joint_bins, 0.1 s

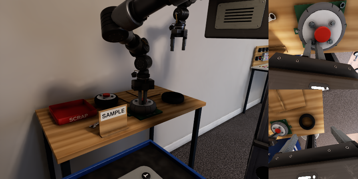R joints 114 43 -121 124 -69 7 -2, 440 -300 1170, 0 0 -100, -19 -98 0, 110. L joints 69 9 -107 88 -68 -20 136, 442 78 914, 0 0 -100, -53 -85 0, 14. Torso joints 945. Base. Camera -58 769 1255, 60 -74 -30, -78 -63 1

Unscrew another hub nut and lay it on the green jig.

128 128 128 128 128 128 128 255 132 126 121 129 134 132 92 63 128 128 128 128
